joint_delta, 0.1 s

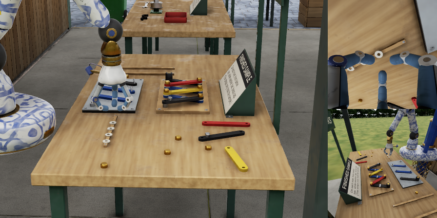R joints -24 19 3 125 -1 36 -19, 387 167 912, 0 1 -100, 68 73 0, 34, tips 0 -25 132, 21 12 132, -22 13 132. Torso joints 538. Base. Camera 1043 -1329 1491, -29 90 -34, 95 31 0

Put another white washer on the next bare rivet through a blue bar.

R509508496508497485491500t500500500i500500500m500500500
